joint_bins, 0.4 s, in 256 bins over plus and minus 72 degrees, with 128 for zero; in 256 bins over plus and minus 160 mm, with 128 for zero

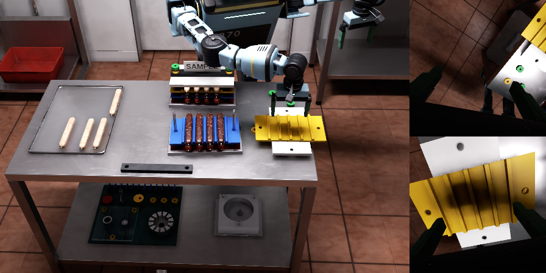R joints 114 -7 -83 48 -95 95 71, 583 55 114, 0 0 -100, -27 -96 0, 110. L joints 140 60 -88 102 108 -110 50, 452 343 292, 1 0 -100, 7 -100 0, 110. Torso joints 427. Base. Camera 1788 -500 1228, -71 14 -69, 22 98 -3

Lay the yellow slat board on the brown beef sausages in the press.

128 125 128 124 128 128 126 255 128 128 128 128 128 128 128 255 128 128 128 128
